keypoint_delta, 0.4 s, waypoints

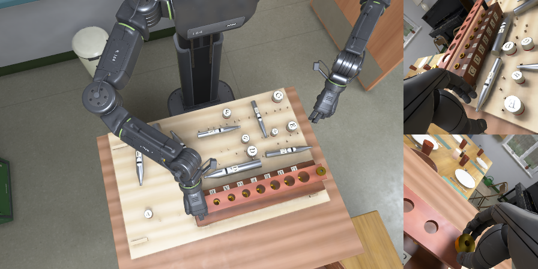R -11 965 102, 0 100 0, 27 0 -96, 23, tips 12 20 104, 20 55 105, 6 55 105, -8 36 47, -18 35 43. L 389 980 424, 0 100 0, 38 0 93, 33, tips 13 -17 105, 20 -62 106, 5 -63 105, -8 -34 56, -18 -33 50. Base. Camera 1133, -1 94 33, 100 1 0

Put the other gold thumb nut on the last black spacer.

R500508500504499485496499514t502515496i498491498m500493497r499500500l500500500 L500500500502500505498500496t500500500m500500500r500500500l500500500 B500500500
